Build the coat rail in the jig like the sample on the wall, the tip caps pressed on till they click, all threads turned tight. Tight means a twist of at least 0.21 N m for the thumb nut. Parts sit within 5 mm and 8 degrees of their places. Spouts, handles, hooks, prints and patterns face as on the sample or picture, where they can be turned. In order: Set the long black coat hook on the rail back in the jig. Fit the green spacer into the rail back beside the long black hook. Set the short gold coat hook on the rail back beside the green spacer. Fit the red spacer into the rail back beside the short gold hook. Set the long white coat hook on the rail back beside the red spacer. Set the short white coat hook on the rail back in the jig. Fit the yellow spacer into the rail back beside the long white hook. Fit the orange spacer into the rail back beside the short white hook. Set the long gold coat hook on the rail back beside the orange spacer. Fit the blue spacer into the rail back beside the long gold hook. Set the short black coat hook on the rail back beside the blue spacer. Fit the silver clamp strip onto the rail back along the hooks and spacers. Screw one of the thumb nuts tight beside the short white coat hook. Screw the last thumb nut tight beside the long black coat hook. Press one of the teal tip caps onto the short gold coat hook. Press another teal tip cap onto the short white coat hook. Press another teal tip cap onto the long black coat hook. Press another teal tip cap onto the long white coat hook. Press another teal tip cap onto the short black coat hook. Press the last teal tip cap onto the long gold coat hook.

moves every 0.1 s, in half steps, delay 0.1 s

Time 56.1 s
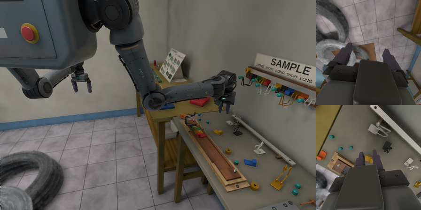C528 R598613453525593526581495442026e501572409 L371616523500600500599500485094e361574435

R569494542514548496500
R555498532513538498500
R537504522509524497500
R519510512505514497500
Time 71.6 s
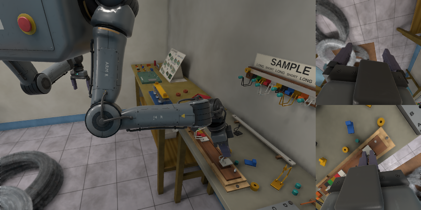C528 R571621375542591493473506404010e464565354 L371611523500600500599500485094e361569435

hold
hold
R500500500
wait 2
R500502500
R500506500503500499500
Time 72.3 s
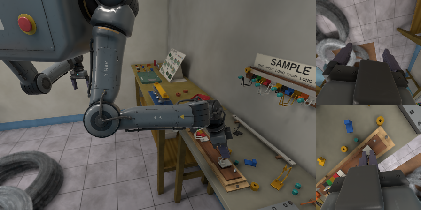C528 R571621375542591493472506404010e464565354 L371611523500600500599500485094e361569435

R500508500
R498508499
R498506499
R498504499499500502500
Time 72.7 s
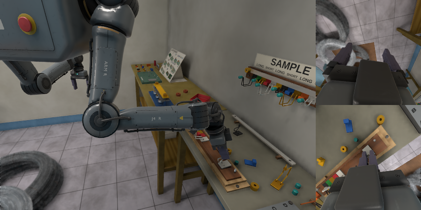C528 R570623375542590494472507404010e463564353 L371611523500600500599500485094e361569435

R502504501497500510500
R508506502495500517500
R510504501497502516500
R506502500499502510500
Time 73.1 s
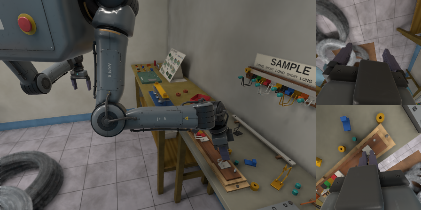C528 R572624375534594492472502404010e469568360 L371611523500600500599500485094e361569435

R501502498498500506500
hold
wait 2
R502500501500500500517
hold
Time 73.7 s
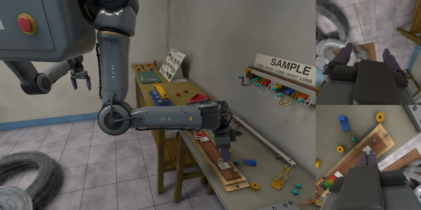C528 R572624375531595491472501404010e471569362 L371611523500600500599500485094e361569435

hold
hold
hold
hold
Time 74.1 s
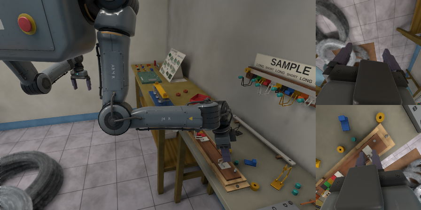C528 R572624375531595492472501404027e471569362 L371611523500600500599500485094e361569435

R497492501
R493482502
R491474508500498500500
R493474517499494502500
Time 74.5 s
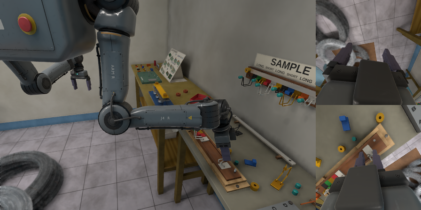C528 R571622375531595492472501404027e470570366 L371611523500600500599500485094e361569435

R499478535496486507500
R510488562495474511500
R520498584493466515500
R525506596493460517500
